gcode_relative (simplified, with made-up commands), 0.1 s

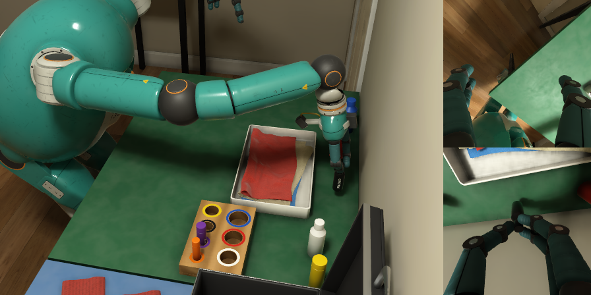R 753 -235 99, 24 -2 -97, 10 100 0, 4, tips 0 -12 145, 12 9 146, -12 10 146. L 381 307 203, 8 0 -100, 71 -71 6, 126, tips 0 75 145, 12 -74 146, -12 -74 146. Base. Camera 677 -1164 847, -16 77 -62, 98 21 0

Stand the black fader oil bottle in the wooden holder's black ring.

T1 G91 G1 X-4.5 Y-3.2 Z8.1 A-0.1 B0.1 C-1.2 S0.0
